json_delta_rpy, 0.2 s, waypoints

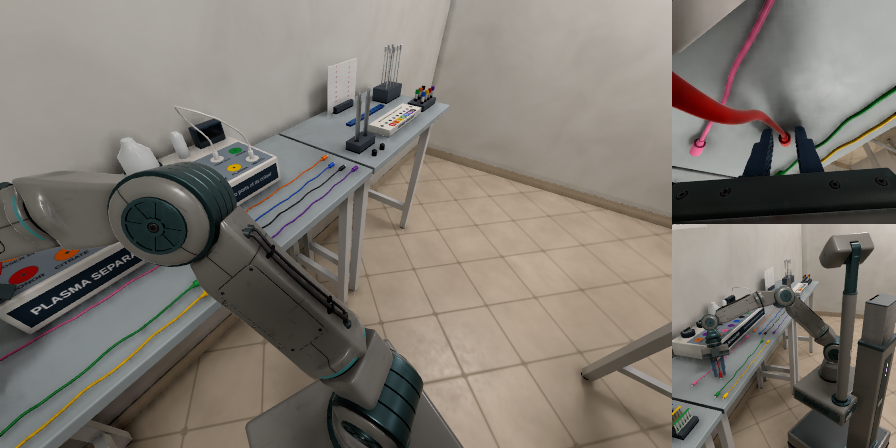R 312 525 18, -37 21 -90, -49 -87 0, 24. Base. Camera -4 110 452, 64 -35 -69, -49 -87 0

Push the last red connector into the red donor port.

{"arm": {"position": {"x": -0.2, "y": -0.3, "z": -4.3}}}
